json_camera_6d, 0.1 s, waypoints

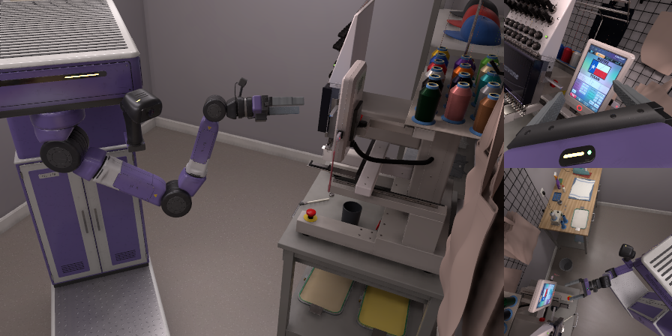R 144 -196 1390, 100 -3 2, 2 -9 -100, 110. Camera 1950, 3 -84 -54
{"arm": {"position": [0.144, -0.196, 1.390], "rotation": [-0.034, -0.995, 0.092, 0.017, -0.092, -0.996], "gripper": 0.110}}

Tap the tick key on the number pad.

{"arm": {"position": [0.135, -0.197, 1.391], "rotation": [-0.034, -0.995, 0.094, 0.015, -0.094, -0.995], "gripper": 0.110}}
